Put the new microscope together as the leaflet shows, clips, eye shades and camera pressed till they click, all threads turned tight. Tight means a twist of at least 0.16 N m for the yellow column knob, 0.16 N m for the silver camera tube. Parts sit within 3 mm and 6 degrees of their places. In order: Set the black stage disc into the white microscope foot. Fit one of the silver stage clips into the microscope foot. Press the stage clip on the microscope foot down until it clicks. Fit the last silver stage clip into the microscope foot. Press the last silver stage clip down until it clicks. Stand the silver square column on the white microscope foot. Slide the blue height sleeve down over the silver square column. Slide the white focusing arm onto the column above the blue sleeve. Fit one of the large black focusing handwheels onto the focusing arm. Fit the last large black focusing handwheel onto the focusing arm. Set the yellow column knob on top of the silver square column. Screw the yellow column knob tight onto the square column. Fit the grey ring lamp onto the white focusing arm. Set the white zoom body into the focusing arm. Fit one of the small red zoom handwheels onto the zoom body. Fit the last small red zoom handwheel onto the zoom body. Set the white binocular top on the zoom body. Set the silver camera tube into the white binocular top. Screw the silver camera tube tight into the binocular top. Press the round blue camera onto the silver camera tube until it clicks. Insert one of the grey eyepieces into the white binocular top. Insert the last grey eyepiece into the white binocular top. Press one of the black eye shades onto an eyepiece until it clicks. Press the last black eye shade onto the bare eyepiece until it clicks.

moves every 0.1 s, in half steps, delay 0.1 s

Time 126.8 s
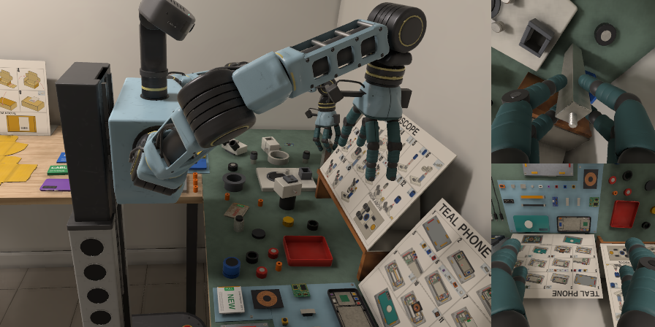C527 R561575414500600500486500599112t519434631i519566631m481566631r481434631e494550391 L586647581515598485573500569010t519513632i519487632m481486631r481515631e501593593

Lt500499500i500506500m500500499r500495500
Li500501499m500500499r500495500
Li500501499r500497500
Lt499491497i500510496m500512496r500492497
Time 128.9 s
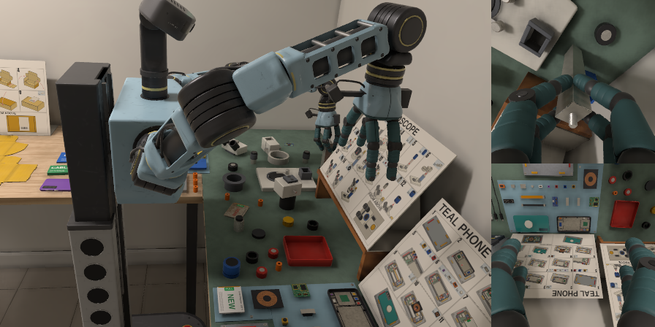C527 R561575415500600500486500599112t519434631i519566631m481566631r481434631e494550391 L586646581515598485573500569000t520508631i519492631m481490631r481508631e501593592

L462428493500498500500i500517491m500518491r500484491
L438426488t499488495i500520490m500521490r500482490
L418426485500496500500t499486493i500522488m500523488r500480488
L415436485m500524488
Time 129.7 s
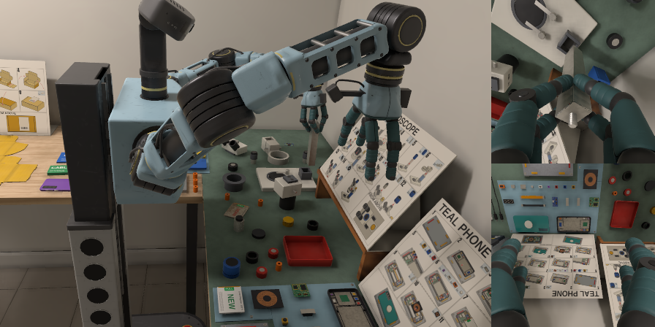C527 R561575415500600500486499599112t519434631i519566631m481566631r481434631e494550391 L570628577516598486571498570000t520508631i519493631m481491631r481508630e487585604

L493512499
hold
hold
hold
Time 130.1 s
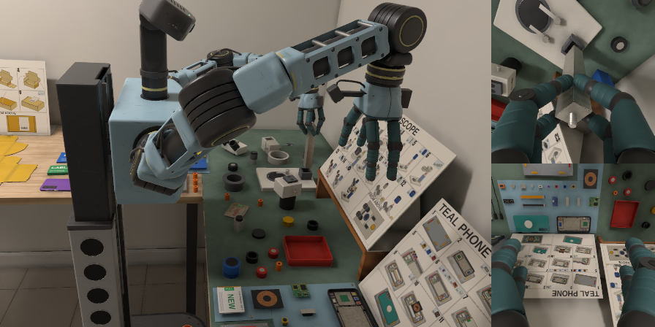C527 R561575415500600500486500599112t519434631i519566631m481566631r481434631e494550391 L568631577515598486571499570000t520508631i519493631m481491631r481508630e486586605

hold
L497500500501498501500
L496504499500496503500
L496508499501496504500
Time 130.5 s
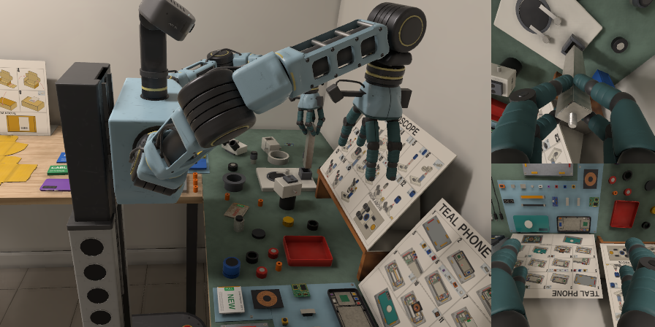C527 R561575415500600500486500599112t519434631i519566631m481566631r481434631e494550391 L568631577515598486571499570000t520508631i519493631m481491631r481508630e486586605

L496510499
L497510500
L497510500
L497510500
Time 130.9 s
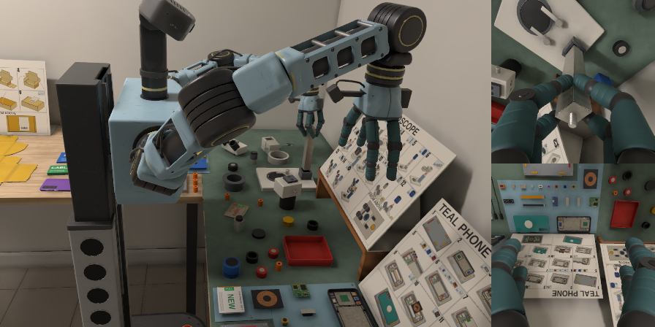C527 R561575415500600500486500599112t519434631i519566631m481566631r481434631e494550391 L568633577513598487570500571000t520508631i519493631m481491631r481508630e487587604

L497510500
L497510500
L497510500t498486493i501522487m501523488r501479488
L497508500
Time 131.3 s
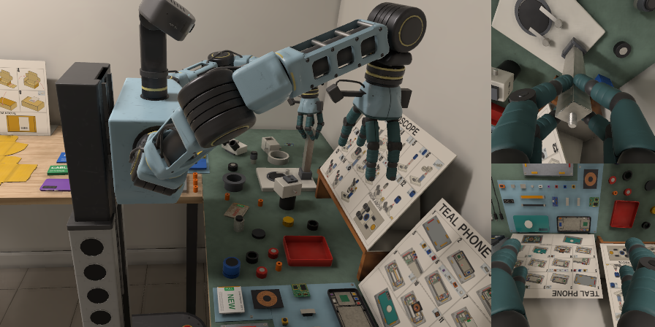C527 R561575415500600500486500599112t519434631i519566631m481566631r481434631e494550391 L568635577513598486570500571000t520508631i519493631m481491631r481508630e487587605

hold
hold
hold
L497500497
L497508497i501522488m501523488r501480489
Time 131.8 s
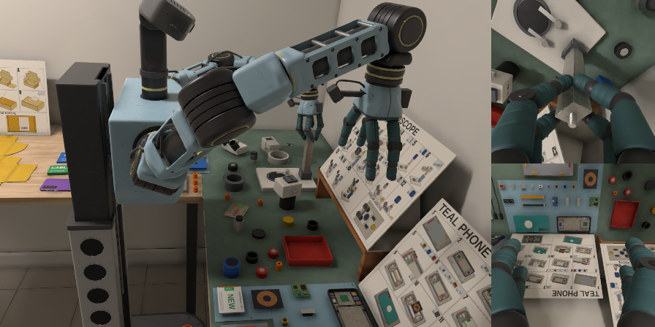C527 R561575415500600500486500599112t519434631i519566631m481566631r481434631e494550391 L568636577513598487570500571000t520508631i519493631m481490631r481508630e487588605

L496518499i501522488m501523488r501480489
L497524500i501522488m501523488r501480489
L497522500i501522488m501523488r501480489
L497516500i501522487m501523487r501480488
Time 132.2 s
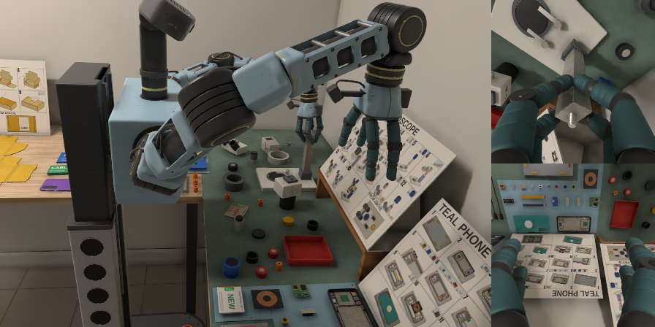C527 R561575415500600500486500599112t519434631i519566631m481566631r481434631e494550391 L568639577513598487570500571000t520508631i519493631m481490631r481508630e487589605

L497512500i501522487m501523487r501480488
L497508500i501522487m501523487r501480488
Li501522488m501523488r501480489
Li501522488m501523488r501480489
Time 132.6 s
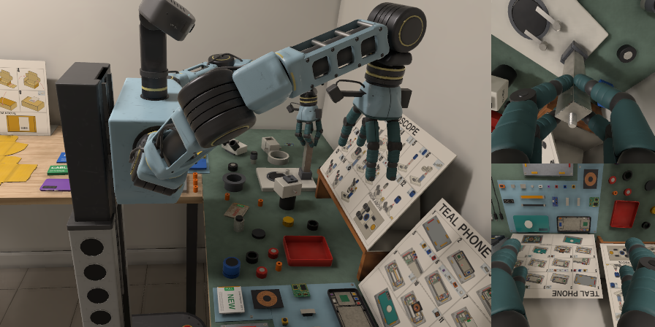C527 R561575415500600500486500599112t519434631i519566631m481566631r481434631e494550391 L568642577513598487570500571000t520508631i519493631m481490631r481508630e487590605

Li501522488m501523488r501480489
Li501522488m501523488r501480489
Li501522488m501523488r501480489
L497500500i501522488m501523488r501480489
Li501522488m501523488r501480489
L499502499t499493497i501511495m501512495r501489495
Lt500499500i500499500m500499500r500499500
Lt500502500i500498500m500498500r500502500
L497502500t500504500i500496500m500496500r500504500
Lt499511500i500489500m500491500r500511500
Lt499514499i500485499m500488499r500514499
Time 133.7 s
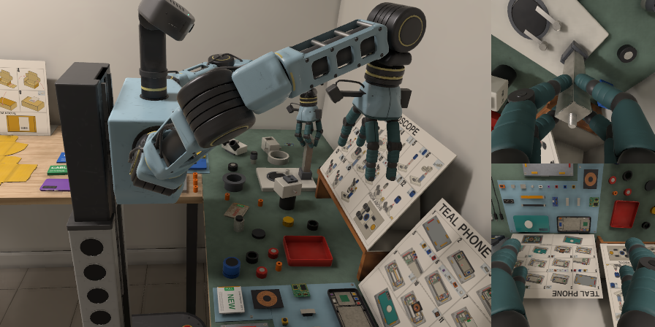C527 R561575414500600500486500599112t519434631i519566631m481566631r481434631e494550392 L568642577513598487570500572003t520510631i519491631m481488632r481510631e487590605

Li500489499m500490499r500512500
Lt499504500i500495500m500496500r500505501
Lm500501500r500500501
Lm500502500
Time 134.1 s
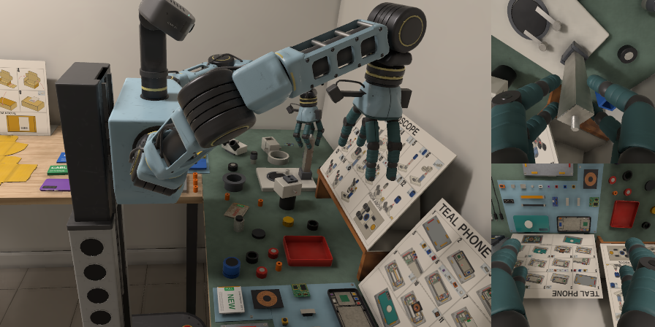C527 R561575415500600500486500599112t519434631i519566631m481566631r481434631e494550392 L568642577513598487570500571028t519523631i519478631m481477631r481523631e487590605

Lt500499500
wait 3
L497476500t500512500i500488500m500488500r500512500
L497454500t500517500i500483500m500483500r500517500
L499434499m500484500
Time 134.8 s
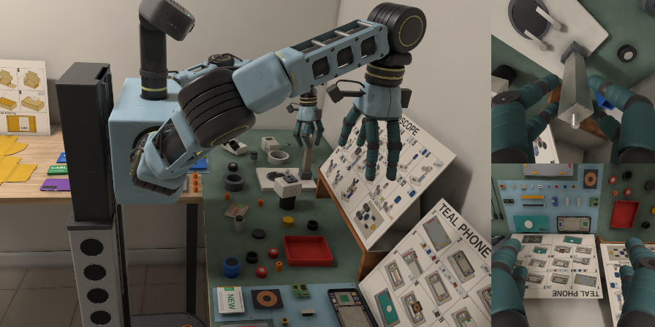C527 R561575415500600500486500599112t519434631i519566631m481566631r481434631e494550391 L568641577513598487570500571036t518527631i519474632m481475631r481525632e487590605

L497426500
L493428513499500499500
L486434531497502497500
L470450563492508494500
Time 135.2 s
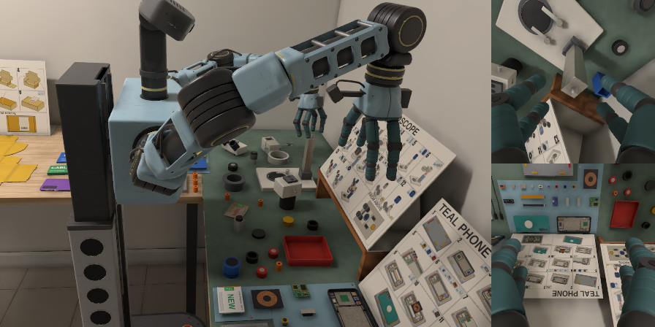C527 R561575414500600500486500599112t519434631i519566631m481566631r481434631e494550391 L568630578514598486570500571060t518538631i519462631m481462631r481537631e487587604

L458468594487512490500r500501500e440504536
L447480620480516486500e420516545
L441486634480518483500e418520542
L439488632480518483500e426520533
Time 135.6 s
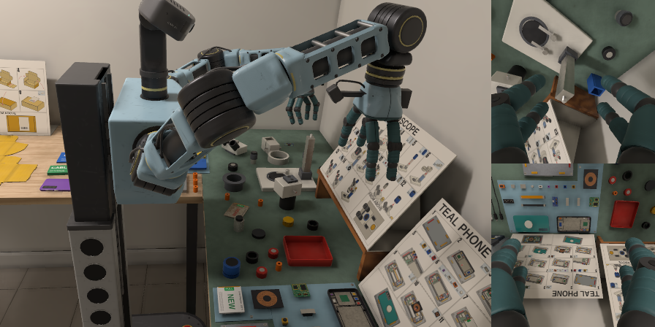C527 R561575414500600501486499599112t519434631i519566631m481566631r481434631e494550391 L562624592518596478575501567060t518538631i519462631m481462631r481538631e478587609

L445490621485516484500
L454492601487512487500
L463494579492508491500
L474496551
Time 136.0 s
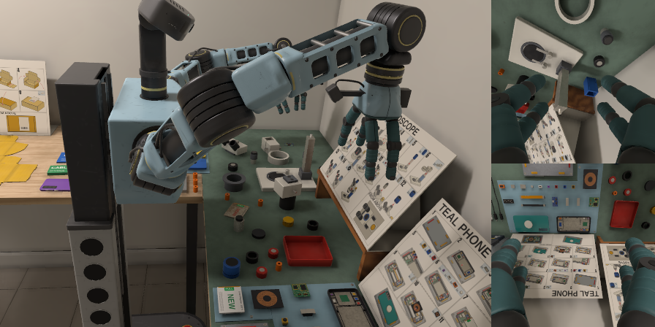C527 R561575415500600500486500599112t519434631i519566631m481566631r481434631e494550392 L553623611524591467580500560060t518538631i519462631m481462631r481538631e467590614

hold
hold
hold
hold
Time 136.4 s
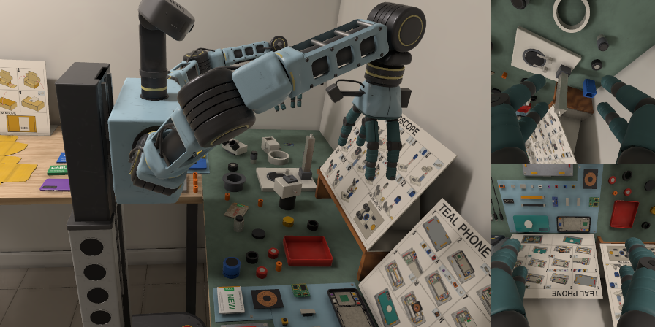C527 R561575415500600500486500599112t519434631i519566631m481566631r481434631e494550392 L551622616525591466581500559060t518538631i519462631m481462631r481538631e465590615

B500500499
B501500490
B503501473
B505501455
B507501443
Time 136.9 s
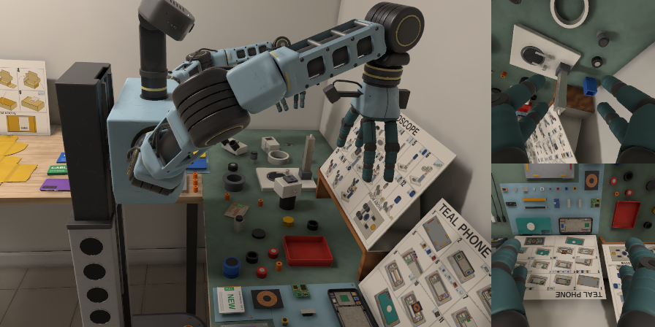C527 R559575411500600500489500599112t519434631i519566631m481566631r481434631e491550390 L555622612524591465583500556060t518538631i519462631m481462631r481538631e470590614

B508501438
B507501440
B506501449
B504501464
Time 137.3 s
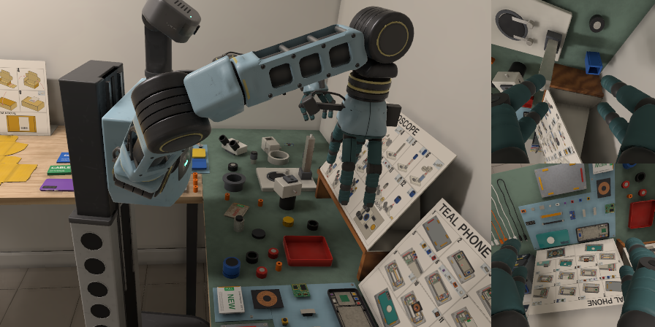C527 R547575392500600500506500600112t519434631i519566631m481566631r481434631e477550383 L579623591517591462591500541060t518538631i519462631m481462631r481538631e494590607

B502501483
hold
hold
hold
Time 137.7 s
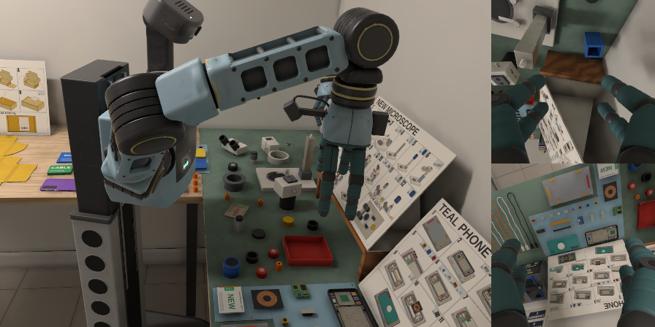C527 R541575385500600501513499599112t519434631i519566631m481566631r481434631e471550381 L586622582515591461594500535060t518538631i519462631m481462631r481538631e503590604

hold
hold
hold
hold
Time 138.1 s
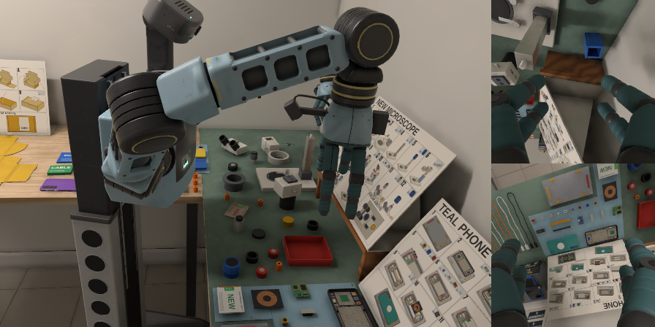C527 R542575386500600500513500599112t519434631i519566631m481566631r481434631e471550381 L586622582515591461594500535060t518538631i519462631m481462631r481538631e503590604

L506516500
L516536499
L530562496
L540580498
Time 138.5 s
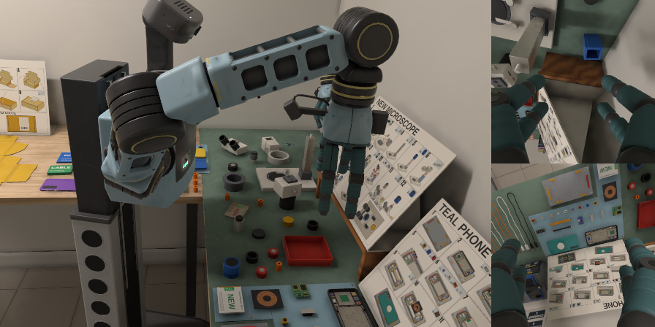C527 R542575386500600500513500599112t519434631i519566631m481566631r481434631e471550381 L587626582515591460594500535060t518538631i519462631m481462631r481538631e503591604

L548596498
L551606498501502499500
L548602495
L541592493
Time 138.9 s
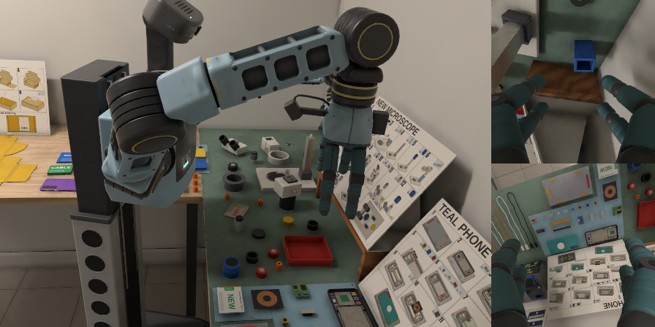C527 R542575386500600500513500599112t519434631i519566631m481566631r481434631e471550381 L595641582514591460594501534060t518538631i519462631m481462631r481538631e510594600

L530576490
L520560486
L509538489
L501520493
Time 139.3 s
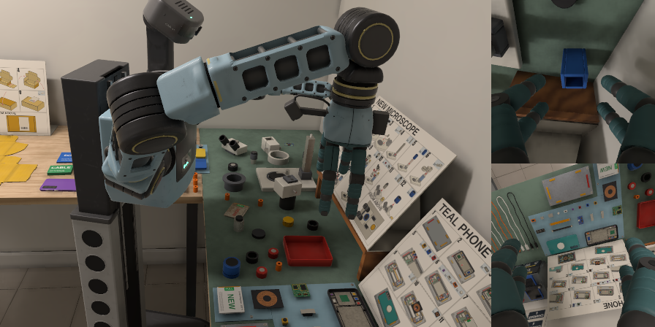C527 R542575386500600500513500599112t519434631i519566631m481566631r481434631e471550381 L600653580514591460594500534060t518538631i519462631m481462631r481538631e516598595

hold
hold
hold
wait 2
L501516490
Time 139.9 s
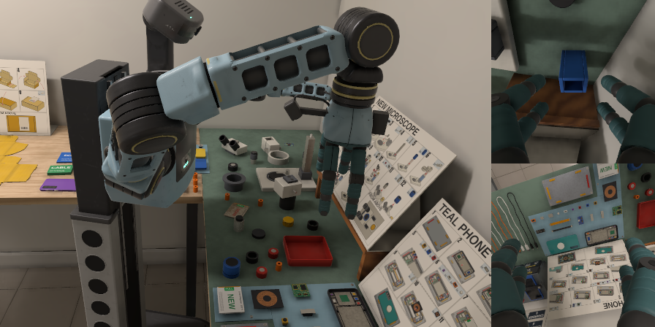C527 R542575386500600500513500599112t519434631i519566631m481566631r481434631e471550381 L601655580514591461594500534060t518538631i519462631m481462631r481538631e516599595

L506534480
L507548476
L507548476499500499500
L504542479
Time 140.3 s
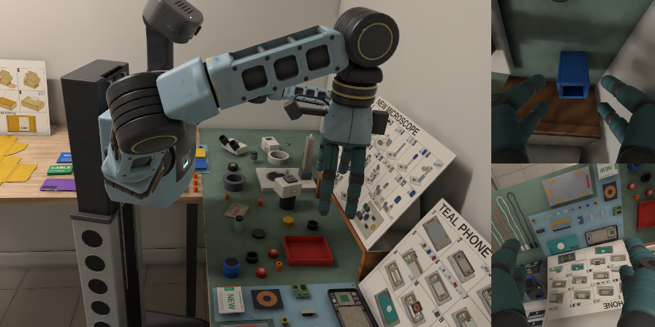C527 R542575386500600500513500599112t519434631i519566631m481566631r481434631e471550381 L602660577514591461594500534060t518538631i519462631m481462631r481538631e517600593

L503534483
L502526487
L501520490
hold
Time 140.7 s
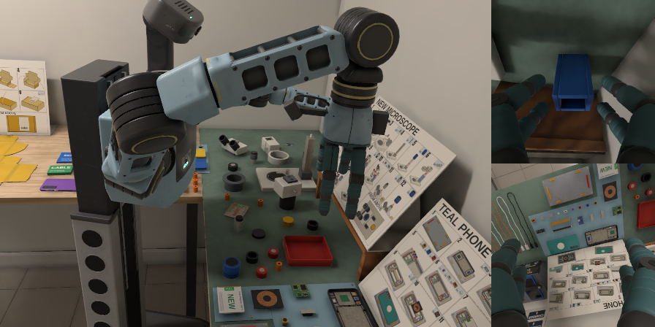C527 R542575386500600500513500599112t519434631i519566631m481566631r481434631e471550381 L603666575515590460594500534060t518538631i519462631m481462631r481538631e519603592

hold
hold
hold
Lt500494500i500506500m500506500r500494500
Lt500488500i500512500m500512500r500488500
